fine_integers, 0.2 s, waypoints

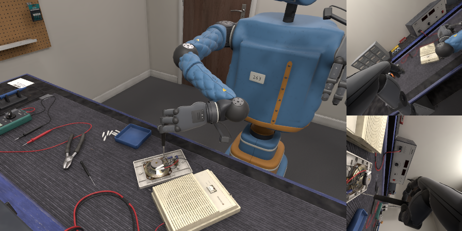R 651 -185 146, 7 -94 -33, 95 -4 32, 0, tips 18 33 108, 25 55 109, 6 45 63, -14 43 56. L 439 202 280, 0 0 -100, -100 0 0, 96, tips 17 13 122, 29 -106 123, 6 -107 125, -18 -107 121. Camera 1105 159 548, -69 -46 -55, -55 83 0
65105,-18487,14580,15822,12034,-7594,0,1753,3333,10798,2465,5487,10866,560,4476,6278,-1359,4323,5643,43885,20247,27998,22215,-22193,-37,9600,1693,1263,12196,2906,-10598,12349,560,-10691,12459,-1799,-10701,12099

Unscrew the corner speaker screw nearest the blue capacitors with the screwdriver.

64992,-18559,14548,15777,12062,-7550,0,1994,3983,10509,2465,4790,10376,560,4478,6267,-1349,4327,5636,43869,20220,28005,22222,-22200,-33,9600,1693,1263,12197,2906,-10598,12349,560,-10691,12459,-1799,-10701,12100
